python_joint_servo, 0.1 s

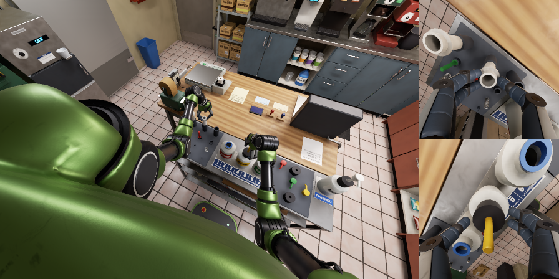R joints -25 8 102 11 -71 163, 523 4 178, 0 0 -100, -75 -66 0, 66, tips 0 -42 145, 12 41 146, -12 40 147. L joints 21 29 69 36 -89 104, 635 371 153, -3 5 -100, 54 -84 -6, 27, tips 0 23 146, 12 -22 147, -12 -21 146. Torso joints 832. Base. Camera 94 34 933, 44 24 -86, 48 -88 0
right.servo_j([-0.430, 0.142, 1.782, 0.197, -1.247, 2.851])
right.gripper.move(0.066)
right.move_thumb(0.000, -0.042, 0.145)
right.move_index(0.012, 0.041, 0.146)
right.move_middle(-0.012, 0.040, 0.147)
left.servo_j([0.363, 0.502, 1.198, 0.626, -1.551, 1.817])
left.gripper.move(0.027)
left.move_thumb(0.000, 0.023, 0.146)
left.move_index(0.012, -0.022, 0.147)
left.move_middle(-0.012, -0.021, 0.146)
torso.move(0.832)
base.move(0.000, 0.000, 0.000)

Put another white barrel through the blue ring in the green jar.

right.servo_j([-0.432, 0.179, 1.877, 0.189, -1.378, 2.878])
right.gripper.move(0.065)
right.move_middle(-0.012, 0.041, 0.147)
left.servo_j([0.364, 0.506, 1.258, 0.626, -1.602, 1.853])
left.gripper.move(0.008)
left.move_thumb(0.000, 0.016, 0.144)
left.move_index(0.012, -0.017, 0.146)
left.move_middle(-0.012, -0.018, 0.145)
